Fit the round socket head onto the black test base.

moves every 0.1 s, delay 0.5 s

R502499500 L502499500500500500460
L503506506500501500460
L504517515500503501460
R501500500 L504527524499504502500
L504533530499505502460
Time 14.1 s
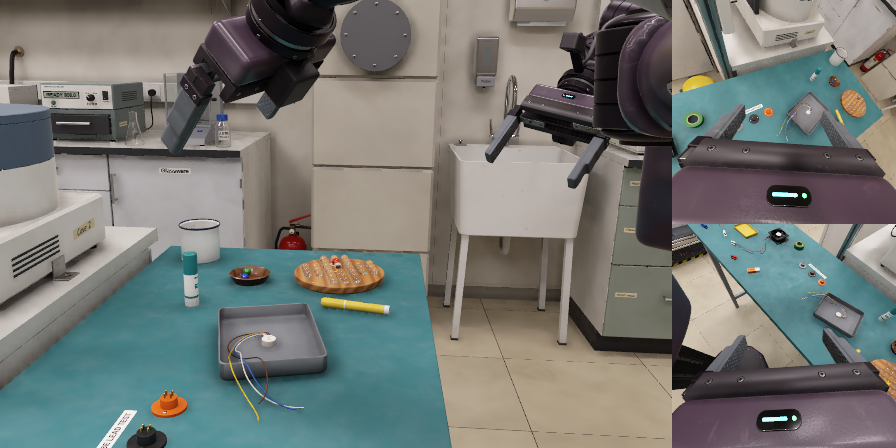C514 R564534459443567452426484565110e659516533 L472515402450566556560480577110e555495311

L505537532499506502460
L506537532499506502469
L506538532499506502500
L505538533500507503500e470503512
L505538533499507503500e466505516
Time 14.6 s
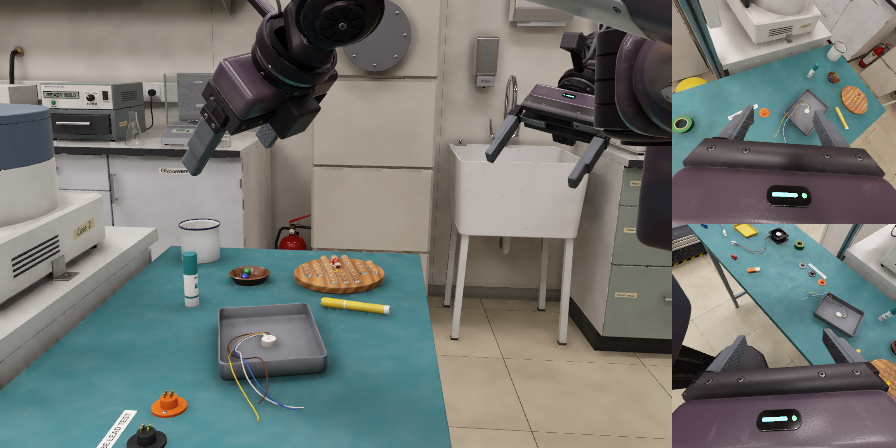C514 R564534459443567452426484565110e659516533 L473527412452566558565482574071e550495313

L505537532499507502500
L505538532499508502500
L504538532499508503500
L504539532499509503500
L504539532499510504500
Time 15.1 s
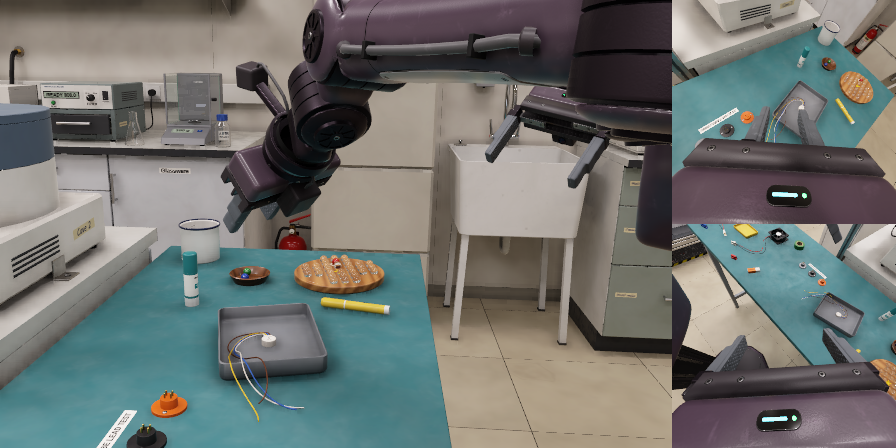C514 R564534459443567452426484565110e659516533 L475546429457565562574486566040e538495316

L503539531498510504500
L502540531498511504500
L502537528499512504500
L502533524498513504500
L500525518498510503500
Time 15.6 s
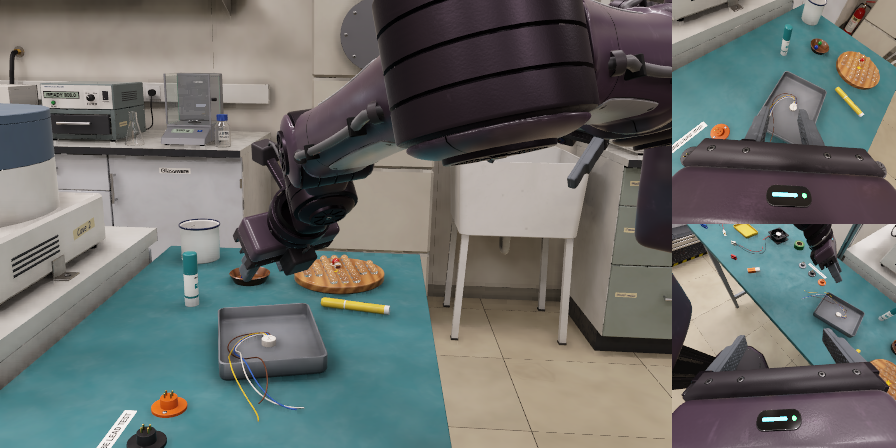C514 R564534459443567452426484565110e658516533 L476568447465565567584491553040e519499328

L500516511499507502500e491507517
L501508505e495503510
L501502502500501501500e497500505
hold
hold
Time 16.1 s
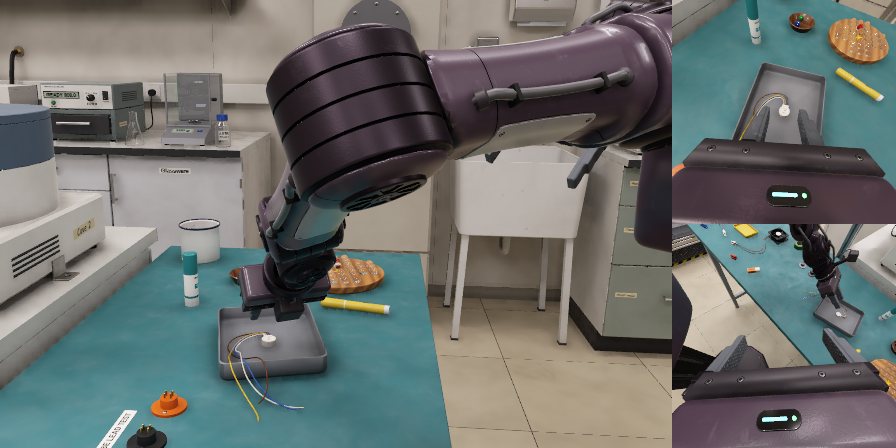C514 R564534459443567452426484565110e658516533 L476589463475566571594499534040e505508345

hold
hold
hold
L502498499
hold
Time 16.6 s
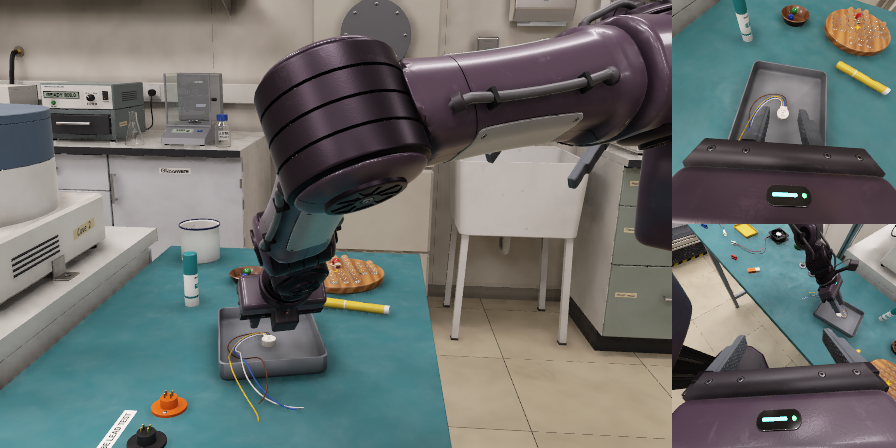C514 R564534459443567452426484565110e659516533 L476593465478566572596500529040e502509349

hold
L501500501
L500505507500502500500
L498512513501504500500
L498515513501504500500
L499515508500503500500
L500512504500502501500
L501508501
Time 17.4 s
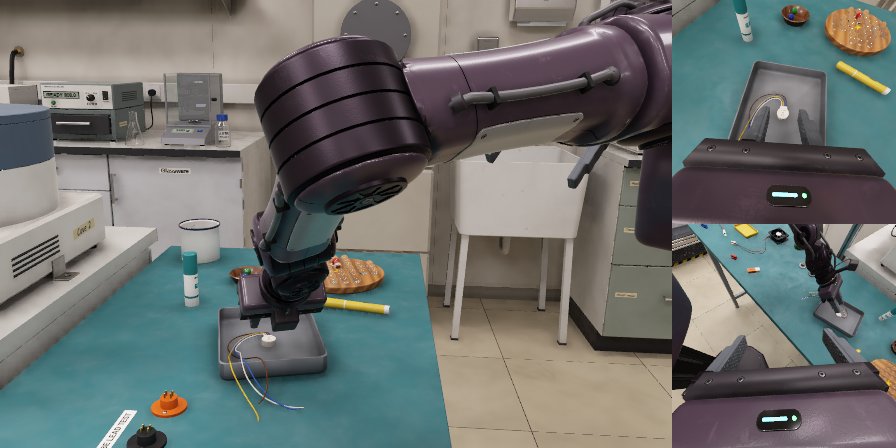C514 R564534459443567452426484565110e659516533 L476593466479566572596500528040e502510350

L501504500
L501500500
hold
L501499500500500500460
hold
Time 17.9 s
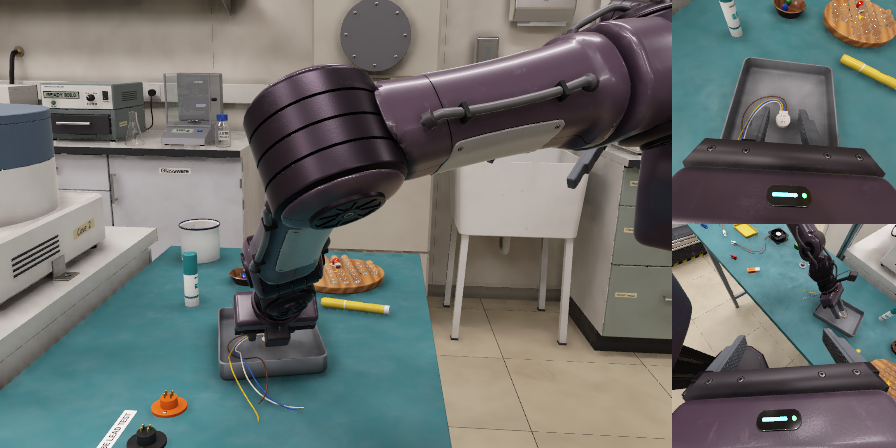C514 R564534459443567452426484565110e659516533 L474601470482565574597500523040e500514356

hold
hold
hold
hold
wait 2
L500487498500496500500
